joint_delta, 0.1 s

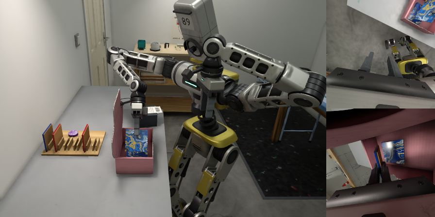R joints 105 46 -112 136 -121 44 -41, 373 -39 125, 37 52 -77, -45 -63 -64, 7. L joints 155 62 -115 117 -48 107 -149, 290 259 340, 0 0 -100, -42 -91 0, 40. Torso joints 419. Base. Camera 843 738 698, -55 -70 -45, -80 60 4

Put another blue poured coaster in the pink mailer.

R502501496502494497505493 L500499500499500500500500 B500500500
